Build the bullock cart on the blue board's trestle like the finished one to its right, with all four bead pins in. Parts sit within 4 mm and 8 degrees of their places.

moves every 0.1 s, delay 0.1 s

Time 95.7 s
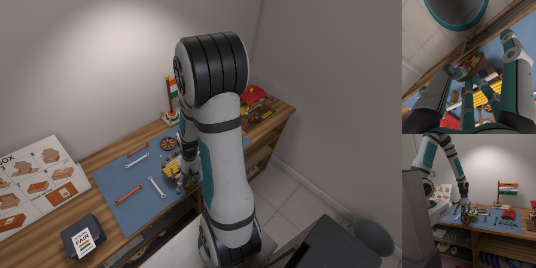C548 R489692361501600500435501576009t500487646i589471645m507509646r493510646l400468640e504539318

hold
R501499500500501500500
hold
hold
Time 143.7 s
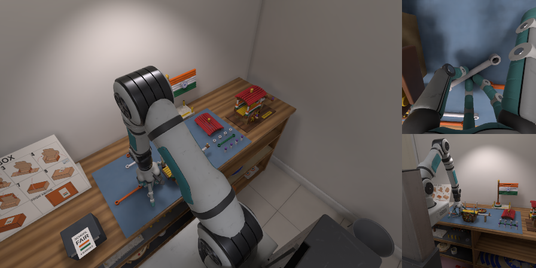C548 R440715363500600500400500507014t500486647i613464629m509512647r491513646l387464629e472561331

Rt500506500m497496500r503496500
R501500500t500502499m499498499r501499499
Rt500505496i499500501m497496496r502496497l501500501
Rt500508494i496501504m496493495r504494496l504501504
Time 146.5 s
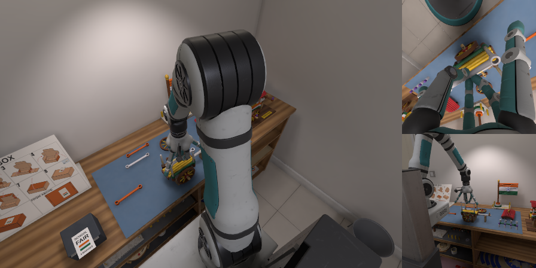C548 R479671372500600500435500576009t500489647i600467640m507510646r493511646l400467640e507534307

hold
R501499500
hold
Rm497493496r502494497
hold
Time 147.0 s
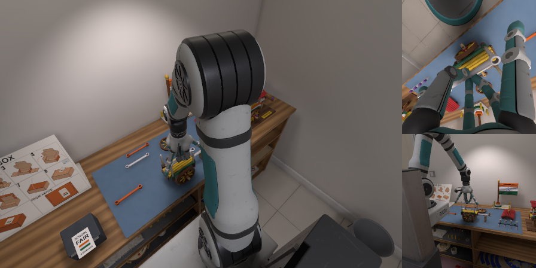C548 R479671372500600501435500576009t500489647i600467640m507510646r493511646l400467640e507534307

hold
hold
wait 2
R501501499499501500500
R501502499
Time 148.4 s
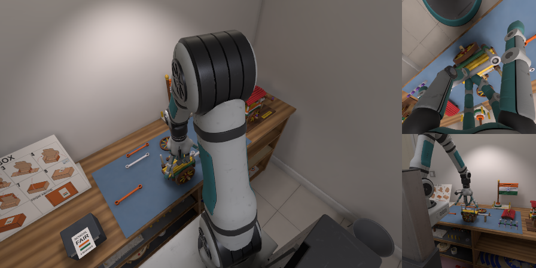C548 R479678372500600500436500577009t500489647i600467640m507510646r492510646l400467640e504537312

R501520499
R501519500500500500500
R501515500
R501511500t500507497m498494497r502496498
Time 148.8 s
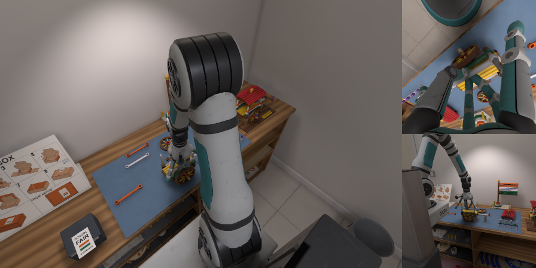C548 R479686372500600499436500577009t500489647i600467640m507510646r492510646l400467640e502539318

R501506500t500502499m499498499r501499499
R501502499t500500499m500501500r499500500
R501501499t500499500r499501500
Rm501501500
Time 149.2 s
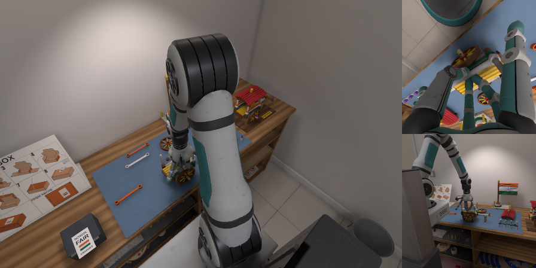C548 R479688372500600500436500577011t500487647i600467640m508512647r492512646l400467640e501541321

Rt500499500r499501500
Rt500497499m502502500r498502500
hold
Rt500497500i505498496l495498496
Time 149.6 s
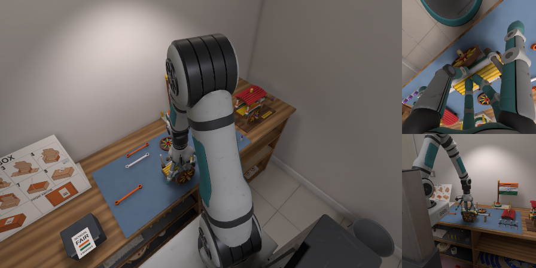C548 R479689372500600500436500577015t500485647i600467640m509513647r490513646l400467640e501541321

R501498499i509497493l491497493
R501490499
R500481499i504499496l496499496
R498472499i504499496l496499496
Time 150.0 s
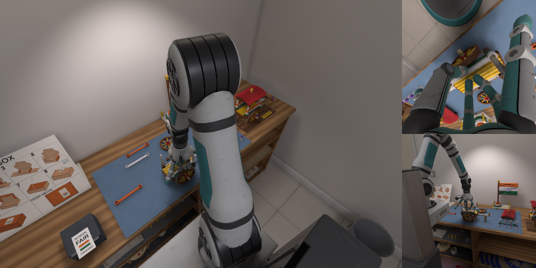C548 R479686371500600500436500577018t500483647i607465634m510514647r490514646l393465634e502540319

R494467498l495498495
R486469495i504499497
R478475492500499500500m501500500l497499497
R468484489i504499496
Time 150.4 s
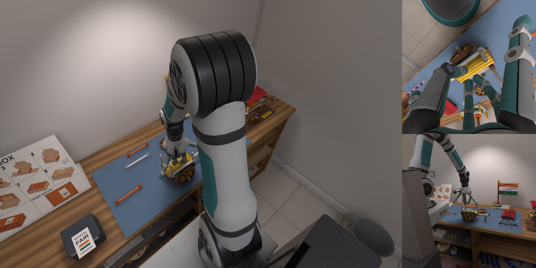C548 R472671370500600500435500576018t500483647i607465634m510514647r490514646l388463630e504535307

R461493486i504499497
R456500485499499500500i504499496
R454503484t500499500m500501500r500501501
R453504484500499501500i503499497
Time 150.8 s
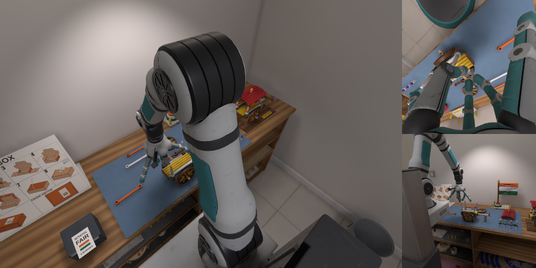C548 R456670364501600500435501576018t500483647i610465632m510514647r490514646l388463629e500535306

R454504484500499501500i502499498r500501500
R454504484500499501500
R454505484500499501500t500499500m501501500r499501500
R455508485500499501500
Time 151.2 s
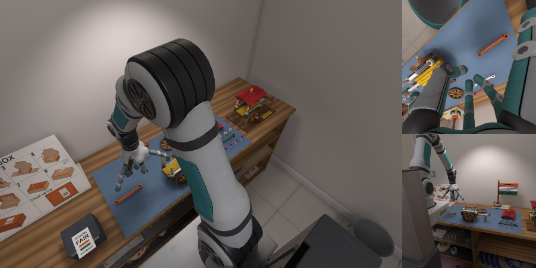C548 R435672356501600500434500575020t500482647i612464629m510514647r490515646l388463629e491538308

R459513486500499501500
R467522488500499501500
R476531491
R486540495
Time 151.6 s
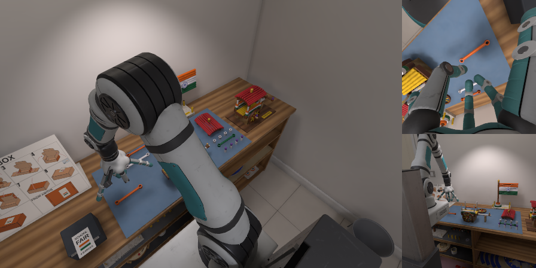C548 R418681351501600500433500574022t500481647i613464629m511515647r489515647l388463629e478544310

R494545498
R499543499
R501537499500499501500
R501527500
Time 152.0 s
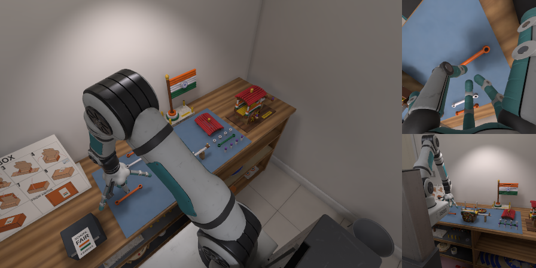C548 R415700349501600500433500574022t500481647i613464629m511515647r489515647l388463629e467554315

R502517500
R502508500
hold
hold
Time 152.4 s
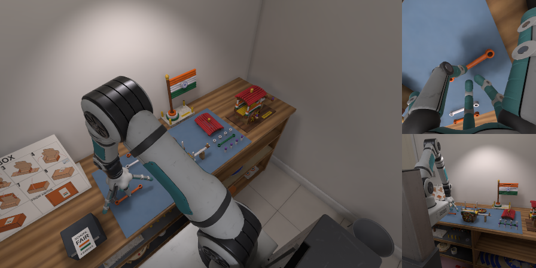C548 R415707349500600500432500573022t500481647i613464629m511515647r489515647l388463629e463559318

hold
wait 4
R502507499
R502516499
R501518500
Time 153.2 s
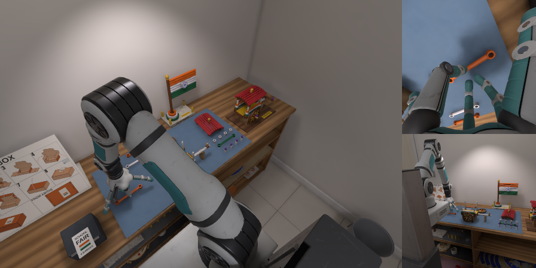C548 R415709349500600500432500573022t500481647i613464629m511515647r489515647l388463629e462560319

R501514500t500502500m499498500r501498500
R502508500t500505500m497496500r503496500
R501503500t500505500m497496500r503495500
R501501500t500506500m497495500r504495500
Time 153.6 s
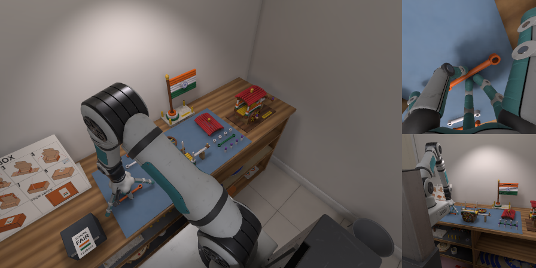C548 R415715349500600500432500573016t500484647i613464629m510513647r490513647l388463629e459564321

Rt500506500m497495500r504495500
Rt500501499m496495499r501499499
R502501499t500504498m498497498r502497498l500500501
Rt500507495i496501503m497496496r504495496l502501502
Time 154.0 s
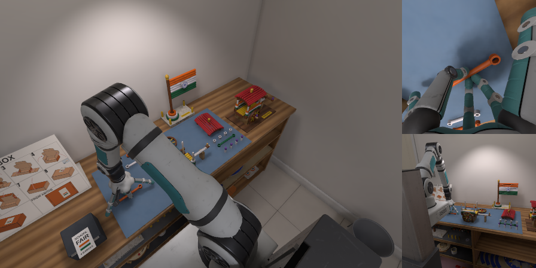C548 R415715349500600500432500573010t500487648i613464629m507510648r492510647l388463629e459565321

Rt500511494i494502505m496494495r505493495l506502505
R502499500i494502505l506502505
R502491500t500509495i494502505l506502505
R502480500i494502505l506502505
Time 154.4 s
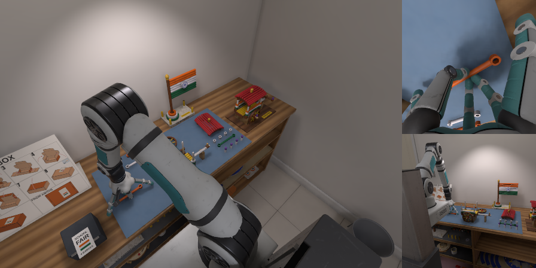C548 R415715349500600500432500573008t500488647i607465634m507510647r493510646l393465634e459565321

R503471500i494502504l506502504
R506466502i494502504l506502504
R515462505i494502504r503493496l506502504
R524460508i493502504m496493496l507502504
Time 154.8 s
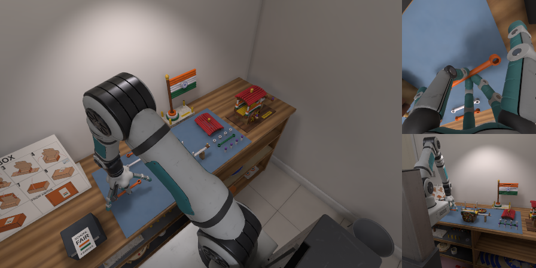C548 R417702350500600500432500573008t500488647i600468639m507510647r493510646l400467639e465557318

R534465511i493502504l507502504
R542471514500501500500i493502504l507502504
R545474515
R546475515500501499500i497501502l504501502
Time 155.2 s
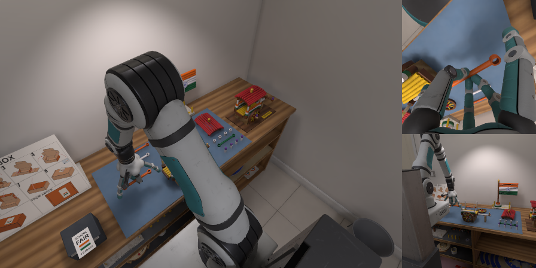C548 R432687356499600500433499574008t500488647i592470644m507510647r493510646l408470644e479546314

R546476515
R546476515500501499500
R546475515
R546475515
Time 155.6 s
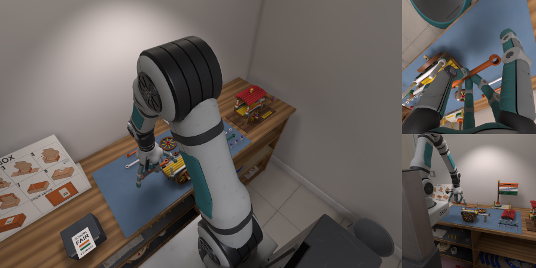C548 R455675363499600500434500575008t500488647i590471645m507510647r493510646l411471645e497537309

R545476515500501499500
R543478514
R537482512
R530487510
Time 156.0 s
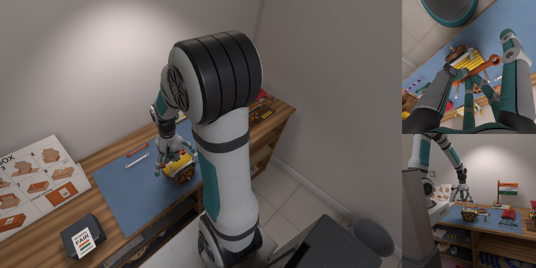C548 R473666369500600500434500575008t500488647i590471645m507510647r493510646l411471645e506533304

R521499507500501499500
R513509505
R506515502
R502515500
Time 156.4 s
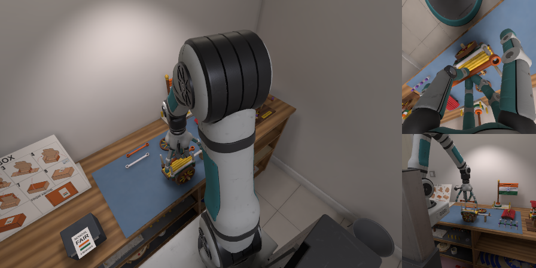C548 R479669372500600500435500576008t500488647i590471645m507510647r493510646l411471645e507534306

R501509500
hold
hold
R501499499
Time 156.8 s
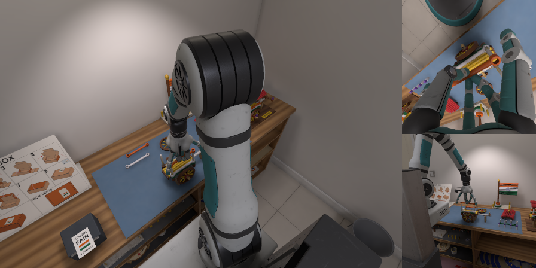C548 R479671372501600500435501576008t500488647i590471645m507510647r493510646l411471645e506535308

hold
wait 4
R500501500
R500502500501499500500
R500502500m497492496r502493497
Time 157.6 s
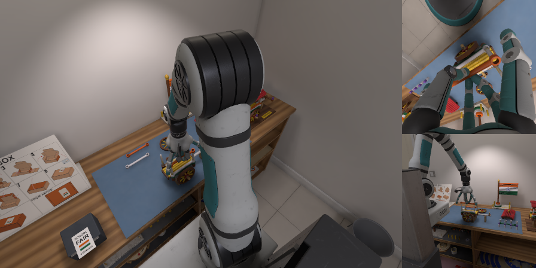C548 R479671372501600500435500576008t500488647i590471645m507510647r493510646l411471645e506535308

R501502499
R501504499
R501505500
R501507500
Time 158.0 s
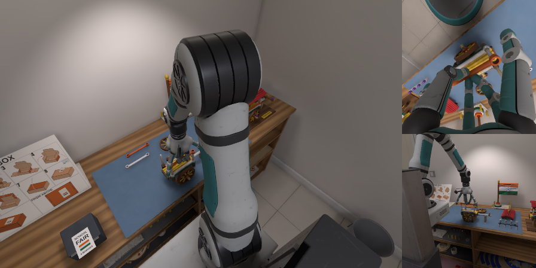C548 R479673372501600501434500575008t500488647i590471645m507510647r493510647l411471645e506535309

R501509500
R501514499
R501517500
R501518500
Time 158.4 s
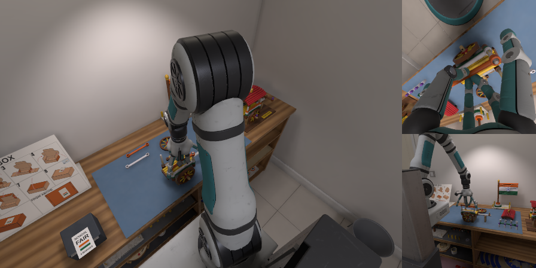C548 R479680372501600500434500575008t500488647i590471645m507510647r493510647l411471645e504537314

R501518500
R501515499
R501510499t500507497m498494497r502494497
R501505500t500502499m499498499r501498499
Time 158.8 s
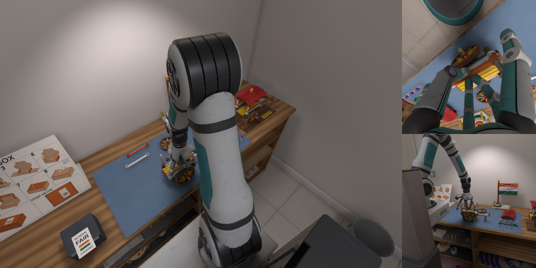C548 R479687372501600501434500575008t500488647i590471645m507510647r493510647l411471645e501540319

R501503500t500500499m500501500r500501500
Rt500500499r499501500
R501500499t500500499m501501500r499501500
Rt500499500
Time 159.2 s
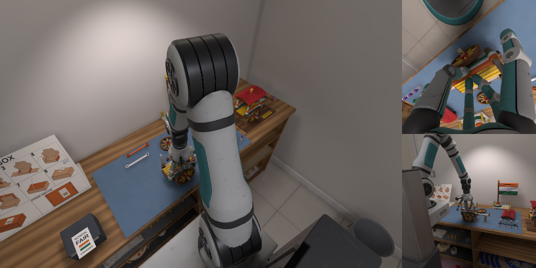C548 R479688372501600501434500575011t500486647i590471645m508511647r492511647l411471645e501540320

Rt500497500m502502500r498502500
Rt500496500m503503500r497503500
Rt500498500i505498497m502502500l494498497
R501498500i513496492r499501500l486496492
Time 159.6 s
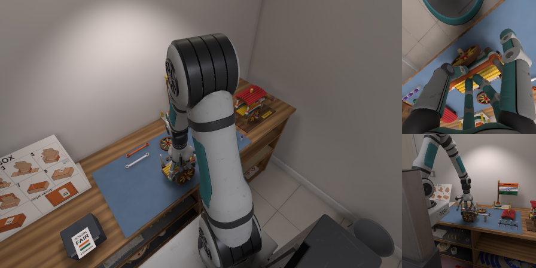C548 R479688372501600501434500575017t500483647i590471645m510513647r490513647l411471645e501540320

R501490500i516495489l484495490
R500480500500501500500i514496490l486496490
R500473502500507500500i510497492l490497492
R499471505500515500500t500499500i508497494m500501500r500501500l493498494
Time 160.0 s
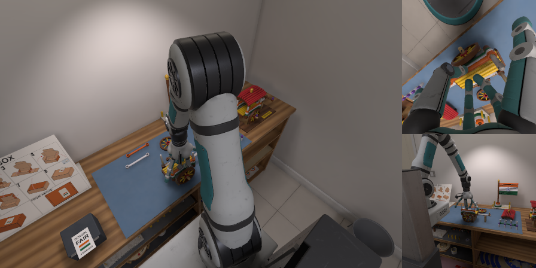C548 R479680373501600501438500578018t500483647i607465634m510513647r490514647l392465633e503537314

R497478509500524500500i504498497
R496487512500530501500i503499498l497499498
R496494514500532501500
R496497514500533500500t500499500m501501500r499501500
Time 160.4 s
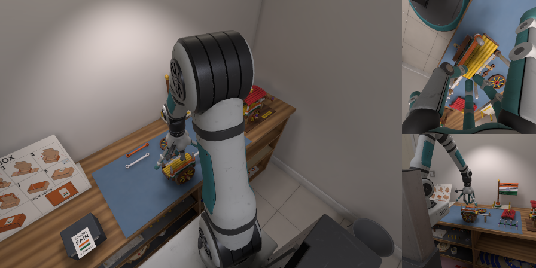C548 R477673378500600501476499597020t500482647i612463630m510514647r490514647l387463629e504537313

R496497513500533500500
R496496513500533501500
R496497513500534501500
R496497513500534500500t500499500m501501500r499501500
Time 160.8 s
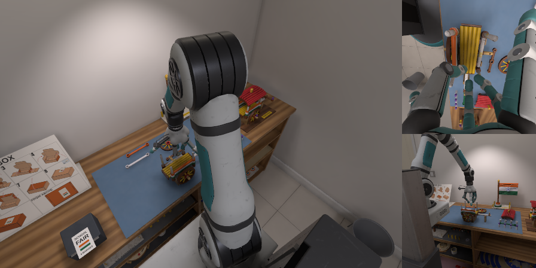C548 R475672383500600500520500598022t500481647i612464630m511515647r489515647l387463629e503538316

R495497513500533500500
R495497513500533500500
R496497513501533500500
R496497513501533501500t500499500m500501500r500501500
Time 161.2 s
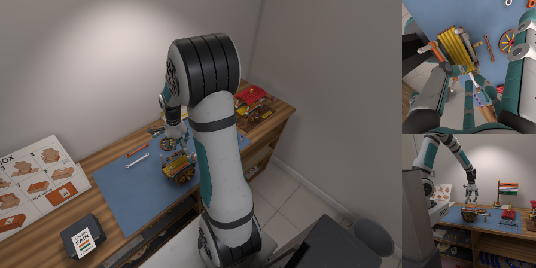C548 R472671390501600500571500571024t500480647i612464630m512516647r488516647l387463629e501540320

R496496513500533501500
R496497513500533500500m501501500
R496497513500533500500t500499500r499501500
R496497513501534500500
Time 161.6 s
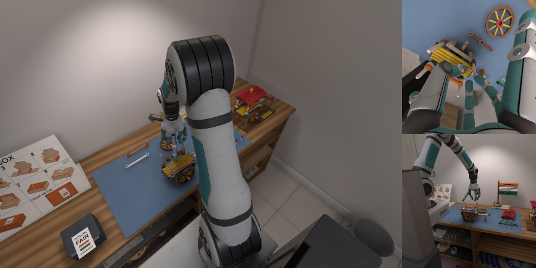C548 R470670395500600500594500533025t500479647i612464630m512517647r488517647l387463629e500542323

R496497513501534500500
R495497513500533501500t500499500m500501500
R495498514500533501500
R496501513500533500500m501501500r499501500
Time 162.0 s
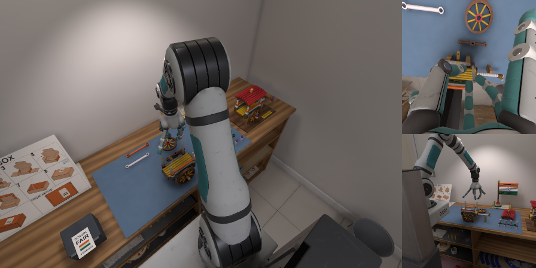C548 R467669402500600500597500476027t500478647i612464630m513518647r487518647l387463629e499545327

R496505513500533500500t500499500
R496512512500532500500
R497524511501528500500
R497536509501523500500
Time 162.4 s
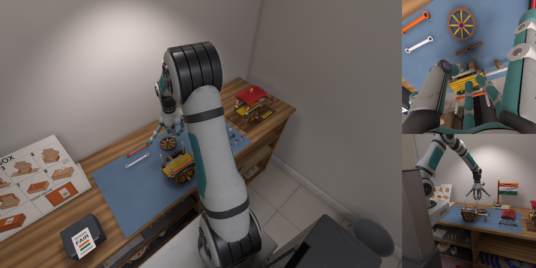C548 R465674407500600500578500437029t500477647i612464630m513518647r487518647l387463629e497548331

R498545505500513500500
R500549501500505501500
R501547499
R501541499501500500500
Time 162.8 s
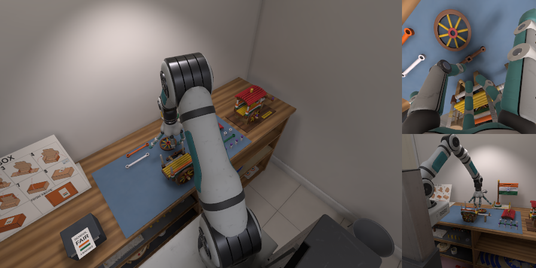C548 R465697409499600499566500425030t500477647i612464630m513518647r487518647l387463629e492561344

R501530499
R500520499
R500509499
hold
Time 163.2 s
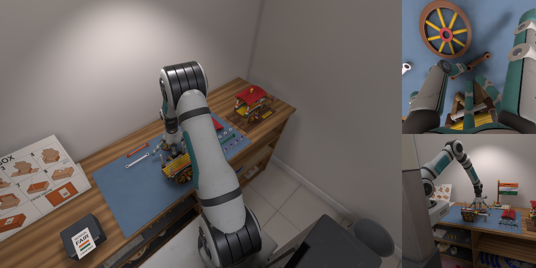C548 R465707409500600500566500425030t500477647i612464630m513518647r487518647l387463629e490566348

hold
hold
R501499500
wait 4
R501508498
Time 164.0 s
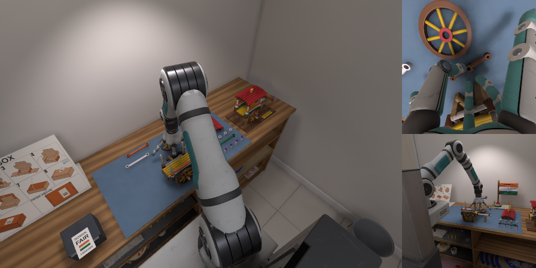C548 R465707409500600500566500425030t500477647i612464630m513518647r487518647l387463629e490566348

R501516498
R501518498
R500514499t500502500m498498500r502498500
R500509499t500506500m496495500r503495500
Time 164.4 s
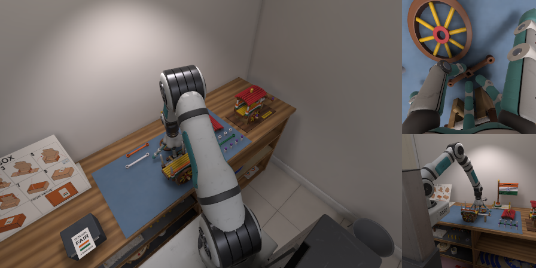C548 R465713408500600500566500425029t500477647i612464630m513518647r487518647l387463629e489570350

R501503500r503495500
R501501499t500506499m496495499r504495499
Rt500506499m496495499r504495499
Rt500503499m498498499r502498499
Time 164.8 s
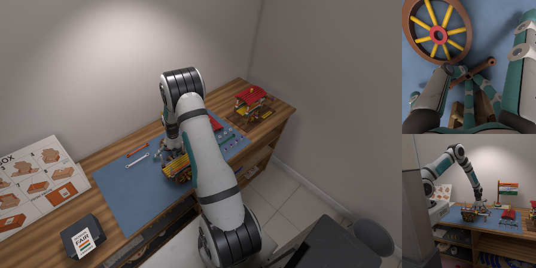C548 R465715409500600500566500425018t500483647i612464630m510514647r490514647l387463629e489572351

Rt500506497i499500500m497496497r503496497l502500501
Rt500509494i496501503m495493495r505493495l505502505
Ri494502505l506502505
R501499500i495502504l506502505
R501491500i497501503r503494496l508503506
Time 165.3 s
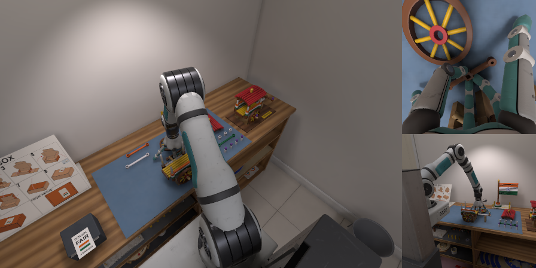C548 R465715409500600500566500425016t500484646i605466636m509513646r491513646l391465633e489572351

R501482499i498501501l504501503
R501473499
R500466499i498501501m497493496r503494497l499500499
R500458500i495502503
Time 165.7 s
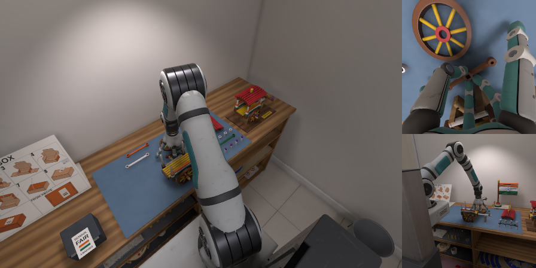C548 R465708408500600500566500425016t500484646i600468640m509513646r491513646l402468641e490567348

R501452500i494502504
R501450499499499500500
R502451499499498500500
R507455500500494500500
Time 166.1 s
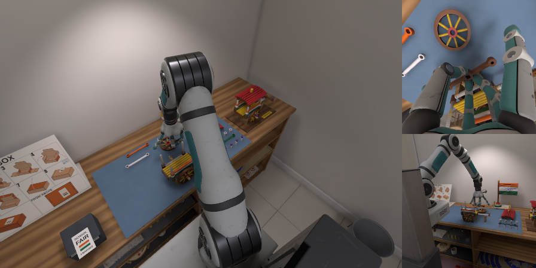C548 R465686409499600500567500425016t500484646i594470643m509513646r491513646l405469643e495554337

R513461500500487500500
R521471500500479499500
R527480500500474499500
R530490500499471500500
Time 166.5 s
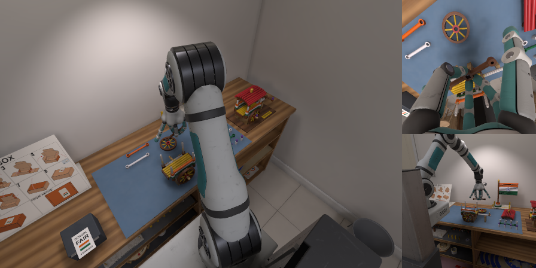C548 R470672409500600501580500440016t500484646i594470644m509513646r491513646l405469643e499548332

R531496500499469500500
R531501499500468500500m498492496r502493497l496498497
R530503499500469500500
R530504500500469500500
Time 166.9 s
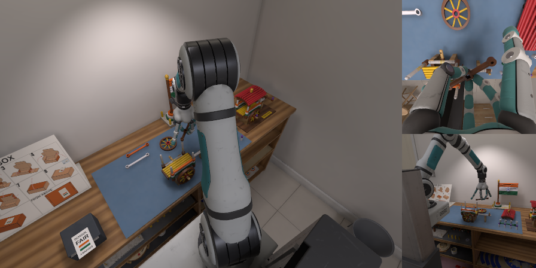C548 R485670409500600500599500488016t500483646i594470644m509513646r490513646l405469643e506545330

R531504500500468499500
R531506499501469499500
R530509499500470500500
R528517499500471500500
